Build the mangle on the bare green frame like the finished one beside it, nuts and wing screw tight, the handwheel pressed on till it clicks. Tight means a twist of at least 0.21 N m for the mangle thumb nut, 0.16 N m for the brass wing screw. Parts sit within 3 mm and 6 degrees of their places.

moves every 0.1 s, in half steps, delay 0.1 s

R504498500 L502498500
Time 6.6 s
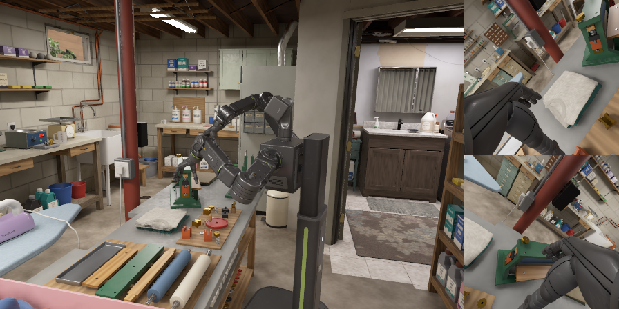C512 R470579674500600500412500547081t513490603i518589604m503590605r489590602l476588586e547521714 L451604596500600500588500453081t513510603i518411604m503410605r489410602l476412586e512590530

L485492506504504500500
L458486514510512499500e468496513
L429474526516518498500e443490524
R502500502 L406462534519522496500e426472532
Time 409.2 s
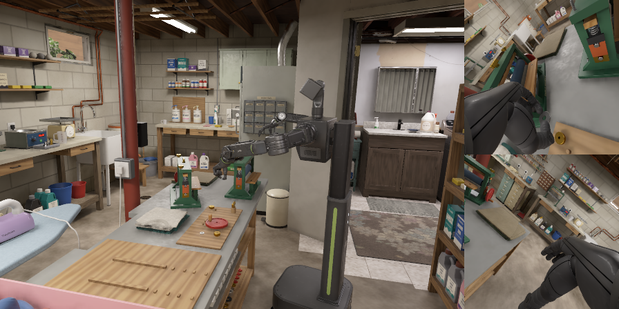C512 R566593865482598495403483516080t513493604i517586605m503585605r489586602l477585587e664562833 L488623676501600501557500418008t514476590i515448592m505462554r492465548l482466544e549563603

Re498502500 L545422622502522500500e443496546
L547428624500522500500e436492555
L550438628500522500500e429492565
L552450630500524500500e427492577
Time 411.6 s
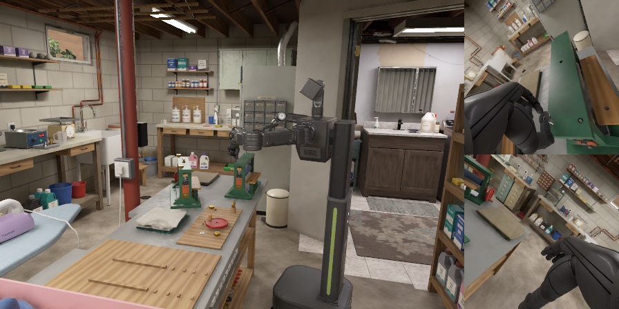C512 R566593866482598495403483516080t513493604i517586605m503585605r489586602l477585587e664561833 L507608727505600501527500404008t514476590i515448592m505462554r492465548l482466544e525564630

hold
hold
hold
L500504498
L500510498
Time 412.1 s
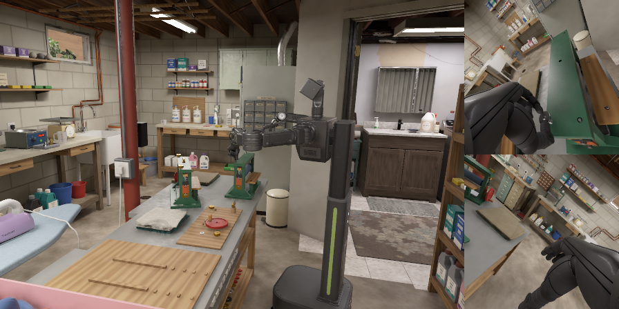C512 R566593866482598495403483516080t513493604i517586605m503585605r489586602l477585587e664561833 L507609727505600501527500404008t514476590i515448592m505462554r492465548l482466544e524564630

L500514498
L502516496
L502516496
L502516496
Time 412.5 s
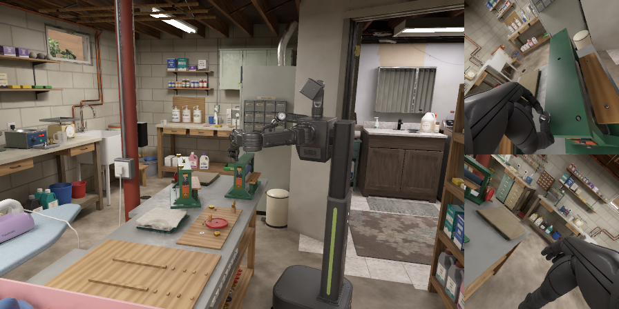C512 R566593866482598495403483516080t513493604i517586605m503585605r489586602l477585587e664561833 L507611727505600502527500404008t514476590i515448592m505462554r492465548l482466544e524565630

hold
Lt499497499i501505497
hold
hold
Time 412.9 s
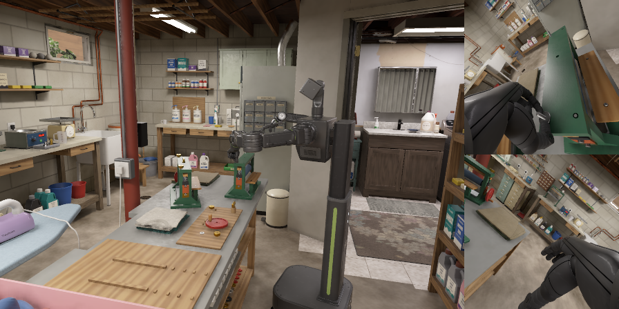C512 R566593866482598495403483516080t513493604i517586605m503585605r489586602l477585587e664561833 L507613727505600501527500404008t514476591i515448592m505462554r492465548l482466544e525566630

Lt500497499i501504498
Lt500499500i500501500
Lt500501500i500499500
Li500498500
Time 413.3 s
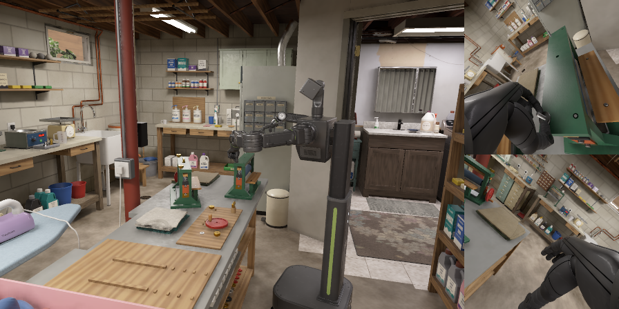C512 R566593866482598495403483516080t513493604i517586605m503585605r489586602l477585587e664561833 L507613727505600501527500404008t514476591i515448592m505462554r492465548l482466544e525566630

Lt500503500i500497500
Lt500507500i499492500m500501503r500500501l500501502
Lt500505500m500500505l500501503
Lm500500505r500501505
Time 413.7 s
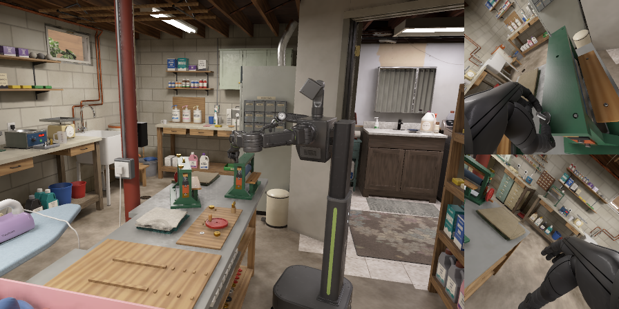C512 R566593866482598495403483516080t513493604i517586605m503585605r489586602l477585587e664561833 L507613727505600501527500404013t514479591i515445592m505463555r492465548l482466544e525566630

Lm500500505r500500504
Ll500500501
Lr500500502l500500501
Ll500500501
Ll500500501
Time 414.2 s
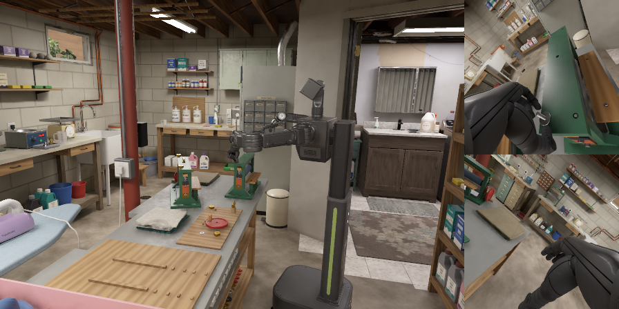C512 R566593866482598495403483516080t513493604i517586605m503585605r489586602l477585587e664561833 L507613727505600502527500404018t514482591i514440592m505463562r492465554l482467548e525566630

Lr500500501l501500501
Ll501500501
L500494498i500499500r500501501
L500482498l500500501
L500468498
L502456498
L491458487500492500500
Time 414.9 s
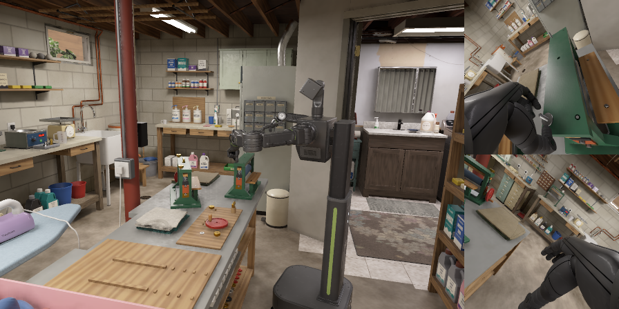C512 R566593866482598495403483516080t513493604i517586605m503585605r489586602l477585587e664561833 L507612727505600502527500404018t514482591i514439592m505463562r492466555l482467549e525565630

L471472467500480500500
L448490440500462500500
L433506414500448500500
L425516393500438500500
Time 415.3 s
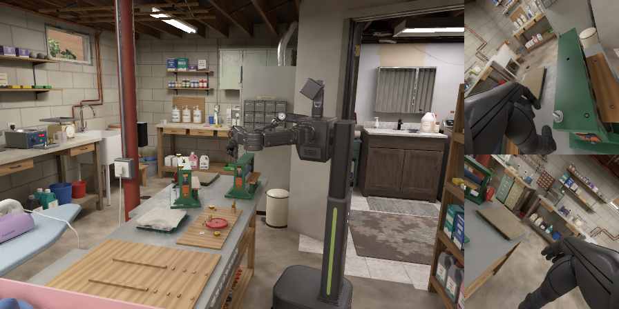C512 R566594866482598495403483516080t513493604i517586605m503585605r489586602l477585587e664561833 L503606723505600502536500407018t514482591i514439592m505463562r492466555l482467550e526563627

L425524377498434500500
L430532368498432500500
L434538362498432502500
L443542359498432502500
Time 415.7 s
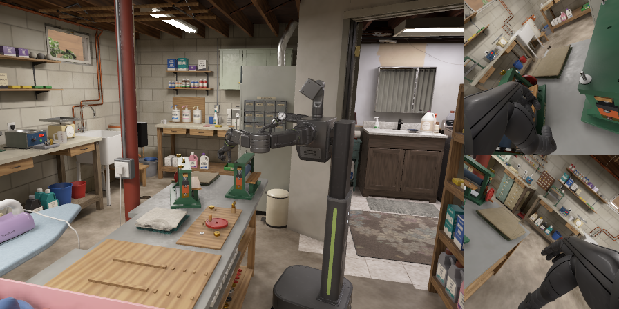C512 R566593866482598495403483516080t513493604i517586605m503585605r489586602l477585587e664561833 L491610705505600503566499425018t514482591i514439592m505463562r492466555l482467550e534564617

L449546356496434502500
L455550354496436500500
L461552355496436500500
L466554353496438502500
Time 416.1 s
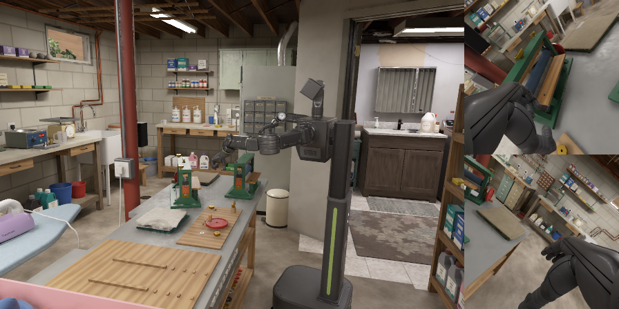C512 R566593865482598495403483516080t513493604i517586605m503585605r489586602l477585587e664561833 L482617683503600504589499454018t514482591i514439592m505463562r492466555l482467550e543564608

L470556354496438502500
L472558354498440502500
L474558354498440502500
L478558355496440502500
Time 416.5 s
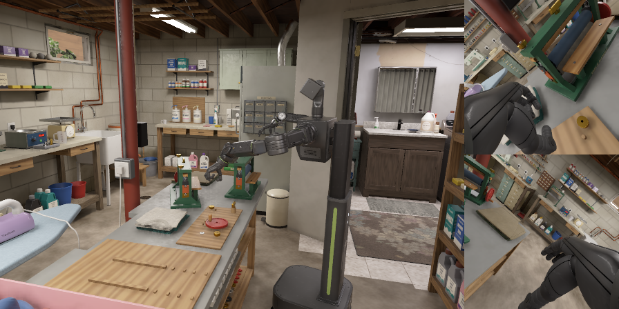C512 R566593865482598495403483516080t513493604i517586605m503585605r489586602l477585587e664561833 L476626659502600503599498487018t514482591i514439592m505463562r492466555l482467550e550563602

L480560355496442500500
L482560355496442500500
L484562353496442500500
L484562355496442502500
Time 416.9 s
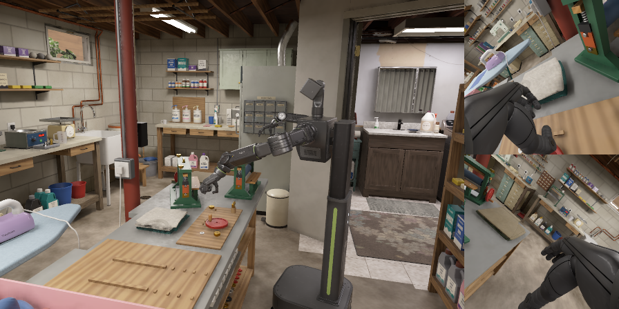C512 R566593865482598495403483516080t513493604i517586605m503585605r489586602l477585587e664561833 L472636636501600503598498520018t514482591i514439592m505463562r492466555l482467550e553562601

L485564356496442502500
L487562360496444502500
L488558368498446502500
L490550384498452502500
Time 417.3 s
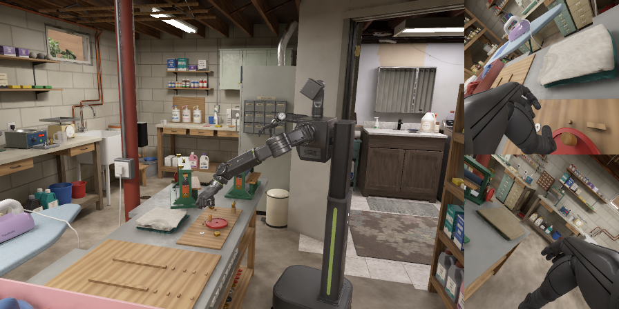C512 R566593865482598495403483516080t513493604i517586605m503585605r489586602l477585587e664561833 L469646613501600501586499550018t514482591i514439592m505463562r492466555l482467550e551564602

L492542405498460502500
L495528433498472500500
L498516462498484500500
hold
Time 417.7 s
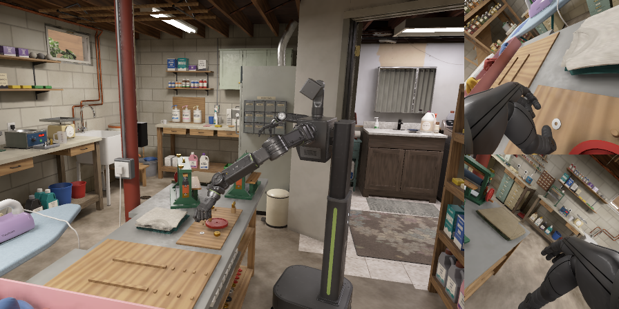C512 R566593865482598495403483516080t513493604i517586605m503585605r489586602l477585587e664561833 L468653597500600501573499568018t514482591i514439592m505463562r492466555l482467550e548568604

hold
hold
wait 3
L502500502
hold
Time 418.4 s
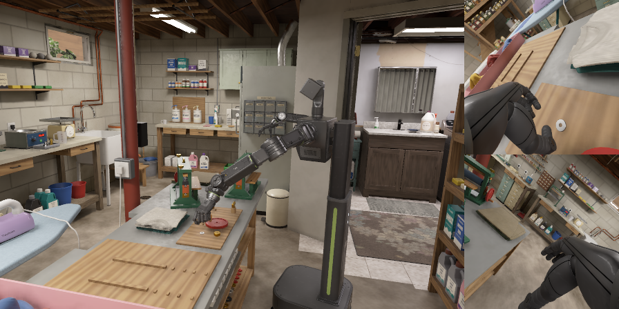C512 R566593865482598495403483516080t513493604i517586605m503585605r489586602l477585587e664561833 L467655594500600500570500571018t514482591i514439592m505463562r492466555l482467550e547568605

hold
hold
L502520504
L501542506
L501558506
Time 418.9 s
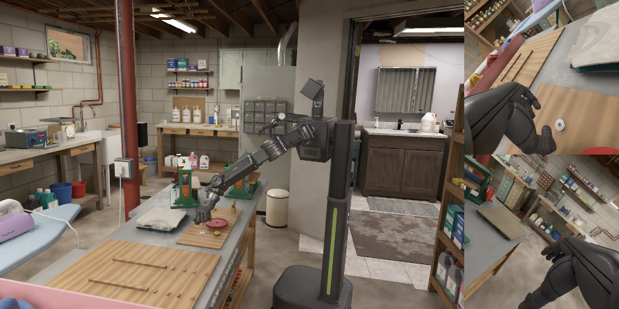C512 R566593865482598495403483516080t513493604i517586605m503585605r489586602l477585587e664561833 L467655594500600500570500571018t514482591i514439592m505463562r492466555l482467550e546569605

L500558504
L502548502
L502534500
L502520500
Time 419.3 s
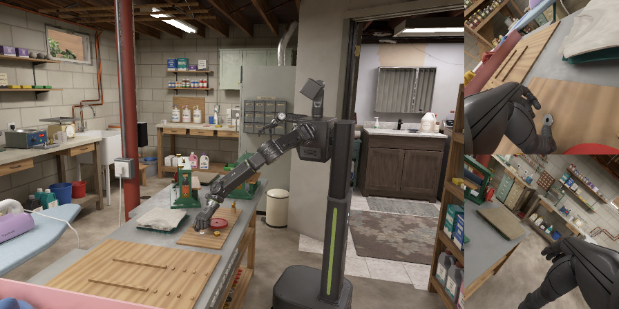C512 R566593865482598495403483516080t513493604i517586605m503585605r489586602l477585587e664561833 L467664595500600500570500571018t514482591i514439592m505463562r492466555l482467550e543573609

hold
hold
L502500500
hold
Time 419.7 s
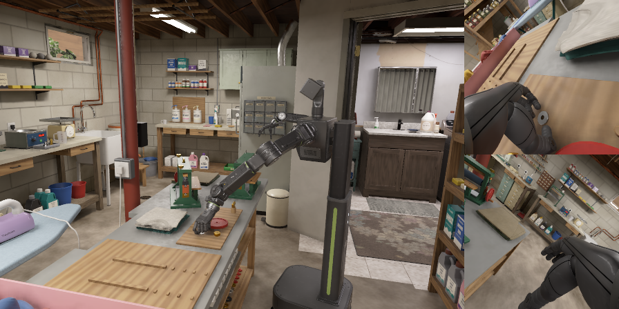C512 R566593865482598495403483516080t513493604i517586605m503585605r489586602l477585587e664561833 L467667595500600500570500571019t514482591i514439592m505463562r492466555l482467550e542575610

hold
hold
L502500500
hold
L502502500
hold
Li499500500
hold
hold
Lt501495500i501505501
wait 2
Li500505500
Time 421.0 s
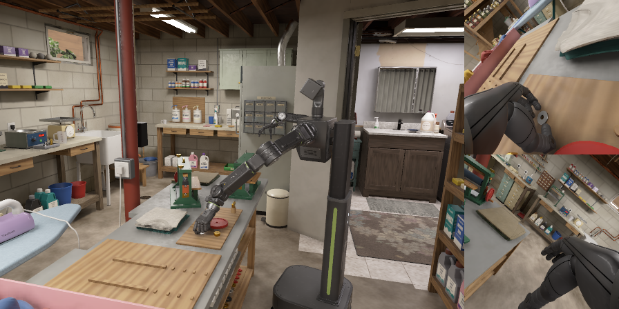C512 R566593865482598495403483516080t513493604i517586605m503585605r489586602l477585587e664561833 L467667595500600500570500571014t514479591i514442591m505463562r492466555l482467550e542575610

Li500505500
Lt500499500i500505500
Lt500498500i501505501
Lt500497500i501505501
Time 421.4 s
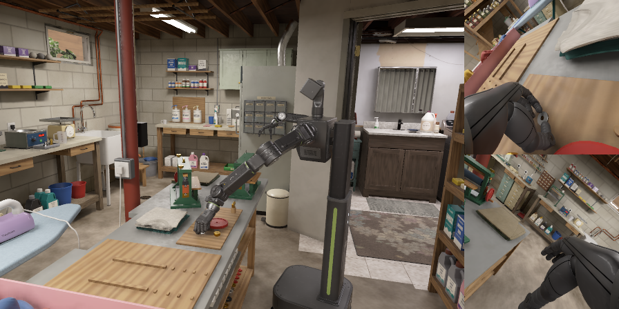C512 R566593865482598495403483516080t513493604i517586605m503585605r489586602l477585587e664561833 L467667595500600500570500571009t515477591i515447591m505463562r492466555l482467550e542575610

Lt500499500i500500501
Lt500498498i500502498
Lt500496497i500504497m500500497r500500498l500500498
Ll501500498
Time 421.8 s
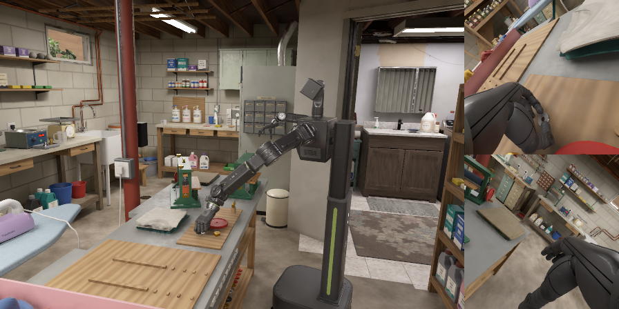C512 R566593865482598495403483516080t513493604i517586605m503585605r489586602l477585587e664561833 L467667595500600500570500571008t514476591i515448592m505463562r492466555l482467550e542575610

Lt501496498i501505498r500500497
Lm500500497l501500498
Lr500500498
Lm500500497r500500498l500500498
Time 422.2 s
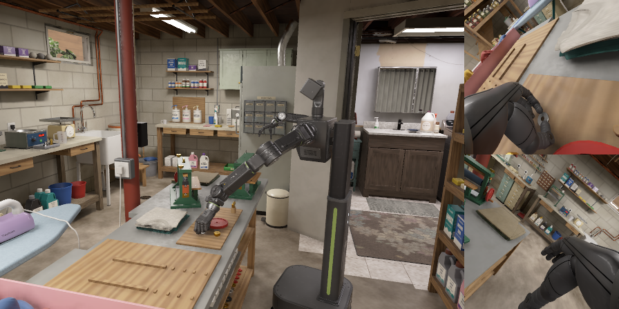C512 R566593865482598495403483516080t513493604i517586605m503585605r489586602l477585587e664561833 L467667595500600500570500571008t515476591i515448591m505463559r492466553l483467548e542575610

hold
Lm500500498r500500498l500500498
hold
L502492498
L502480498
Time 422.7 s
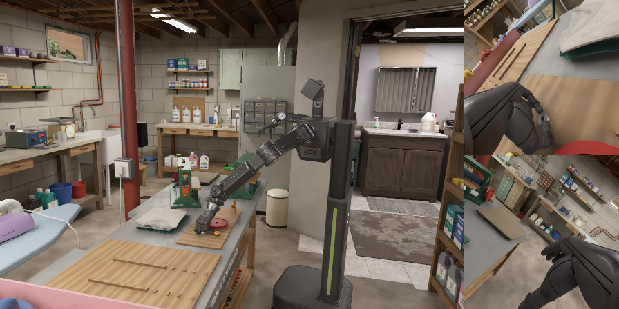C512 R566593865482598495403483516080t513493604i517586605m503585605r489586602l477585587e664561833 L467667595500600500570500571008t515476591i515448591m505463555r492467550l482467545e542575610

L502464498t500496498r500499499l500499500
L502450500
L502440500
L502440500
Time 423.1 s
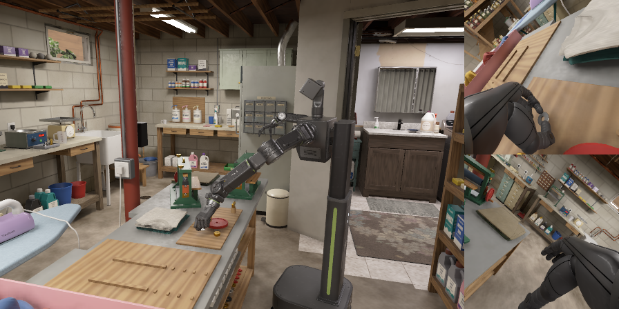C512 R566593865482598495403483516080t513493604i517586605m503585605r489586602l477585587e664561833 L467662595500600500570500571008t515476591i515448591m505463555r492466549l482466544e544573608

L502456500
Lr499499499l500499499
hold
L502496498
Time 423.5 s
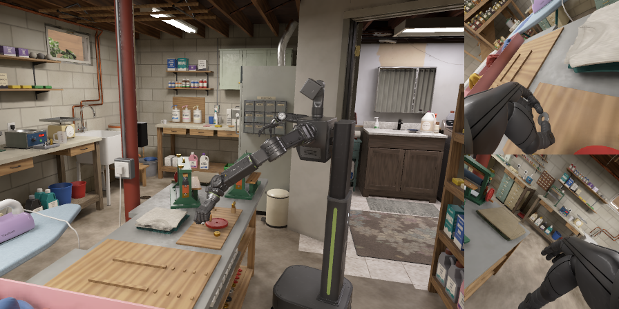C512 R566593865482598495403483516080t513493604i517586605m503585605r489586602l477585587e664561833 L467655595500600500570500571008t515476591i515448591m505463555r491465548l482465544e546569605

hold
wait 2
L503484530500508500500
L505470563500518500500
L509454602500528500500
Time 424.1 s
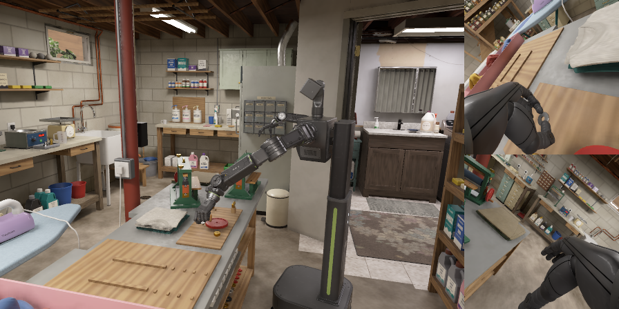C512 R566593865482598495403483516080t513493604i517586605m503585605r489586602l477585587e664561833 L467655596500600500571500571008t515476591i515448591m505463555r491465548l482465543e547569605

L511444624502534498500
L513438638502538498500
L516436647502540498500
L518436651502542498500
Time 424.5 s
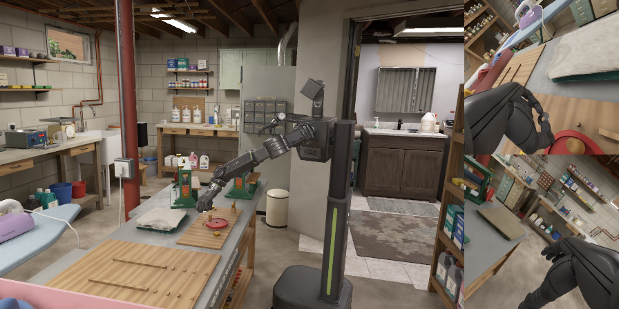C512 R566593865482598495403483516080t513493604i517586605m503585605r489586602l477585587e664561833 L469647614501600500581499558008t515476591i515448591m505463555r491465548l482465543e549565603

L520436651502542498500
L520438653504544498500
L522438653504544498500
L524440653504544498500
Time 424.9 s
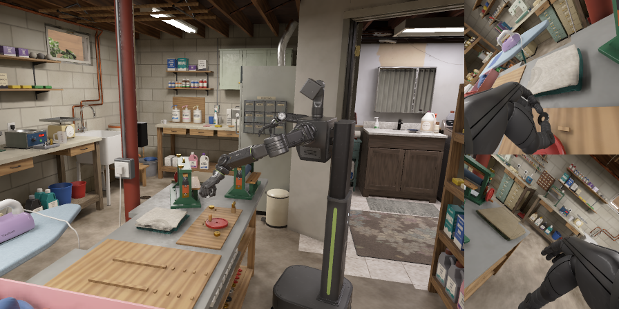C512 R566593865482598495403483516080t513493604i517586605m503585605r489586602l477585587e664561833 L471637638502600501593498538008t515476591i515448591m505463555r491465548l482465543e549564603

L526442652502542500500
L528442652502542500500
L530444652502544500500e451510541
L532446652504544498500e446510550
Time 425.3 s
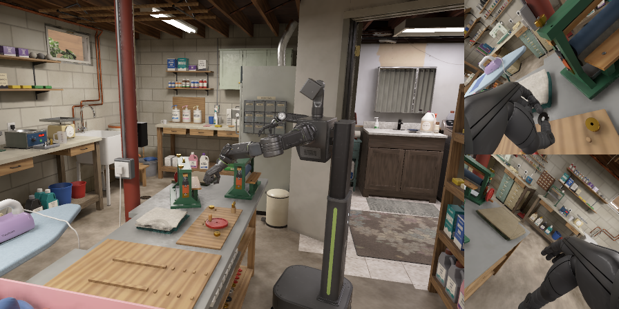C512 R566593865482598495403483516080t513493604i517586605m503585605r489586602l477585587e664561833 L475627663502600501599498515008t515476591i515448591m505463555r491465548l482465543e544566607

L534446651504544498500e444506556
L538448651502544498500
L540450651502544498500
L542452651502544500500
